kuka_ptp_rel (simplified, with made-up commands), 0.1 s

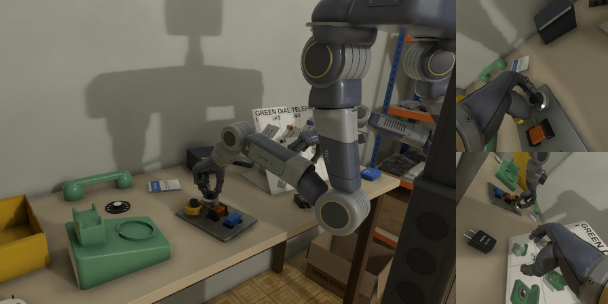R joints -51 -26 31 124 45 -54 -52, 330 -41 113, 30 20 -93, 36 88 30, 63, tips 14 7 125, 24 85 125, 6 86 126, -9 40 66, -21 39 59. L joints -1 -10 16 114 6 -68 -5, 398 275 52, -1 0 -100, -99 -15 1, 24, tips 17 -27 124, 23 -66 125, 6 -68 125, -9 -40 59, -22 -41 53. Torso joints 642. Base. Camera -301 748 489, 75 -57 -34, -59 -81 5

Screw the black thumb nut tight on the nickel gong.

R: GRIP(63.4)
L: PTP_REL {A1 -0.62, A2 0.92, A3 -3.75, A4 -0.60, A5 -9.06, A6 -3.11, A7 13.86}
L: GRIP(26.3)
L: SET_ring({ring_x -0.5, ring_y -0.6, ring_z 2.1})
L: SET_little({little_x 0.4, little_y 0.1, little_z 1.0})
